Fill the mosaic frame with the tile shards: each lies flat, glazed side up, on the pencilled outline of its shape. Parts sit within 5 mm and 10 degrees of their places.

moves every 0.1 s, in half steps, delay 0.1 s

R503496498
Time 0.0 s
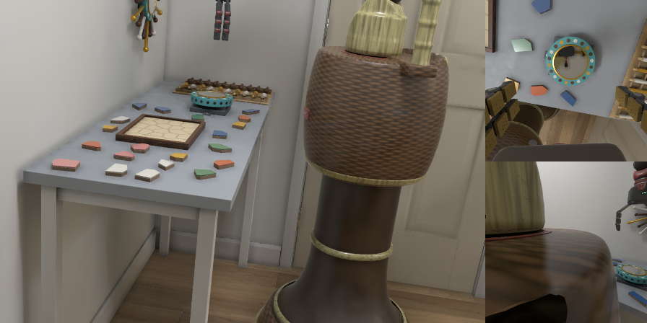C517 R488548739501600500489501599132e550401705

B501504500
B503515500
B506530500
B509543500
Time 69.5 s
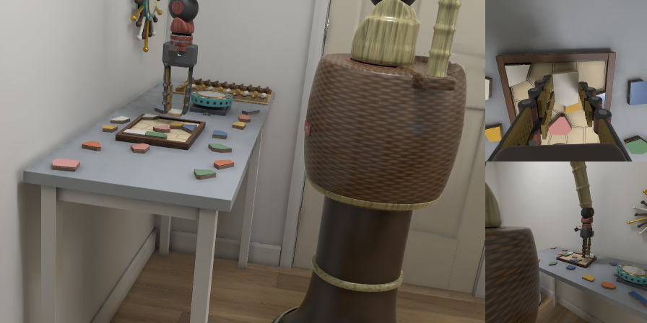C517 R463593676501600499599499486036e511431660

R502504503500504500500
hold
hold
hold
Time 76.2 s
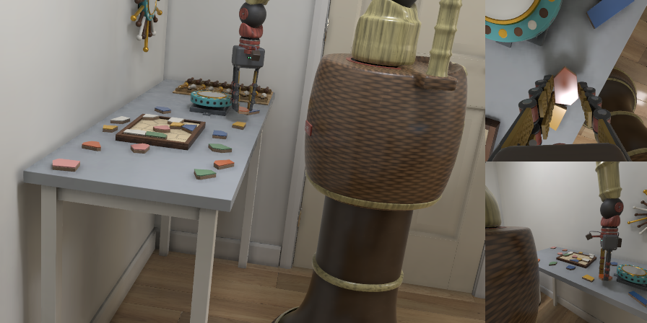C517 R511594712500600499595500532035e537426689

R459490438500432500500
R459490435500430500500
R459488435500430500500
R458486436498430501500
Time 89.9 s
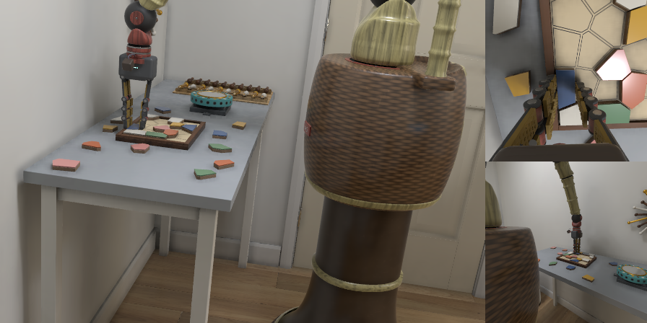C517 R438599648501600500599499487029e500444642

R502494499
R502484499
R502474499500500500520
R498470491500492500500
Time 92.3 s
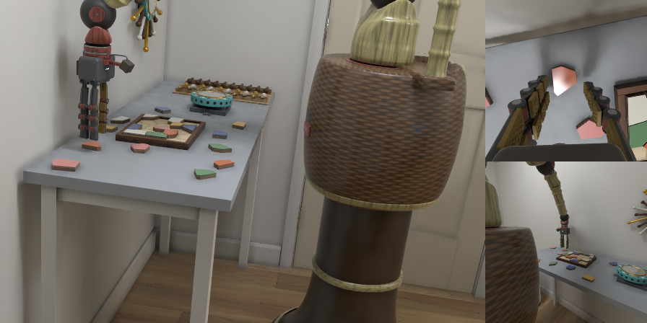C517 R420595610501600501528499596052e494452620

hold
hold
R500506500500498500500
R497516500
R500522500
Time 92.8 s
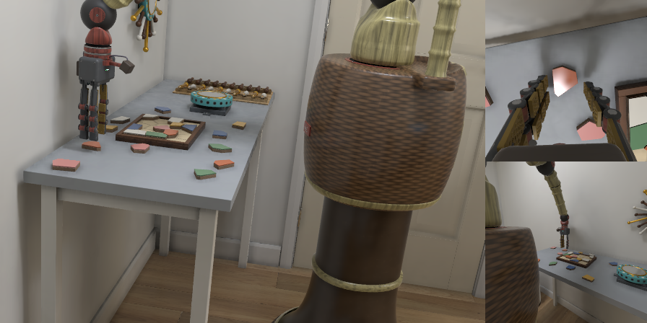C517 R420597609501600500527499596052e494453620

R501520502
R504516502
R502508503
hold
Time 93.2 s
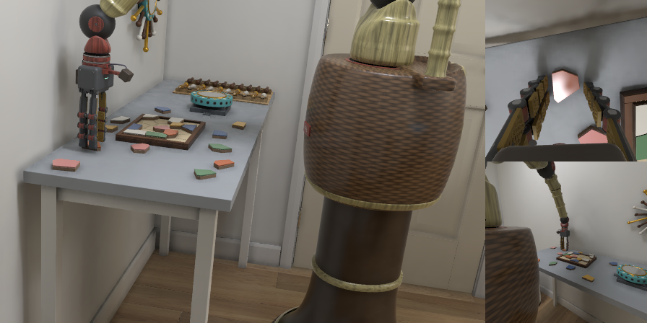C517 R419601609501600500527499596052e493457619

hold
R501496502500500500486
hold
hold
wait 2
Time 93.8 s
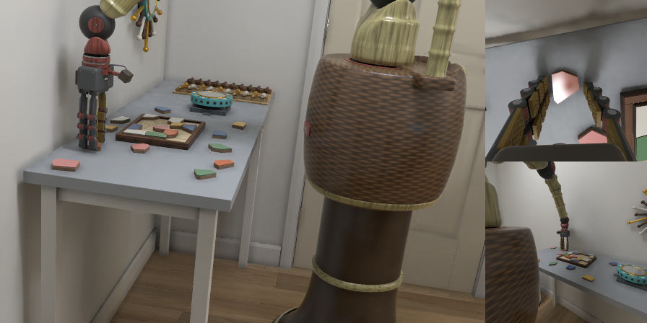C517 R419601609501600500527499596049e493457619

hold
R501494502500500500496
R501474502
R502454503
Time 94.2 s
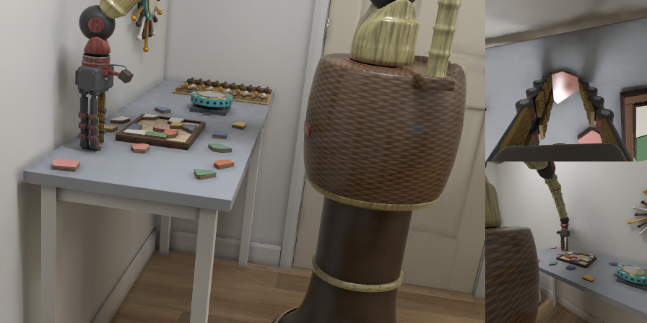C517 R419601609501600501527499596040e493457619

R511448514498502501500
R522460528500506500500
R534470550500512500500
R545476567499516498500
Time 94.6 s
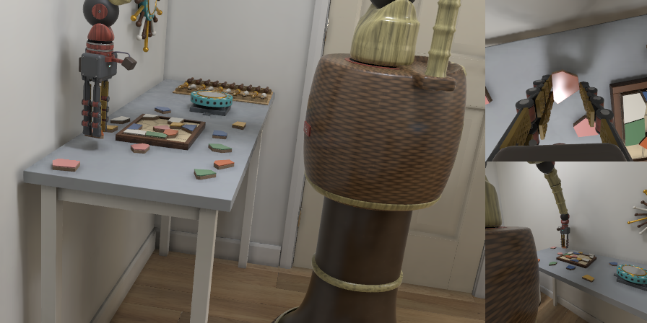C517 R421593612501600500529500596039e496450621

R554484579499520498500
R558488584500522500500
R561494587502520499500
R561494587502520499500
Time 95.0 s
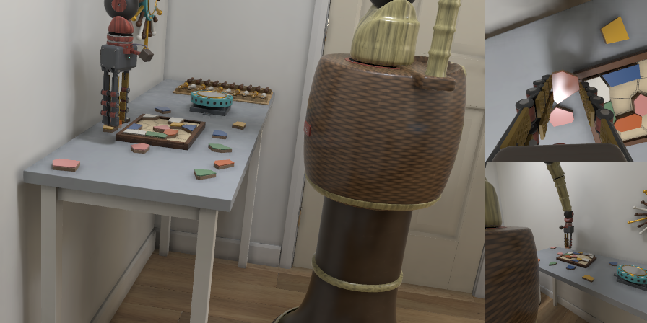C517 R431590627501600499542500591039e500441630

R561496587502522499500
R559494586502522499500
R561494584502520499500
R558496584500520500500
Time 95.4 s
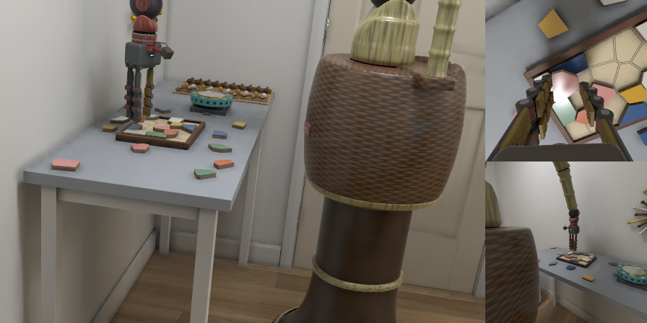C517 R443590645501600500555500584039e505435641

R556502578500520500500
R550506570502518499500
R538516552502512499500
R525522531502508499500
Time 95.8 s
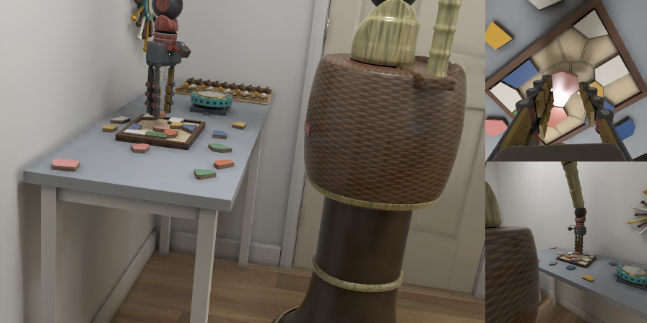C517 R454590662501600499566500575039e510432651

R513518513
hold
hold
hold
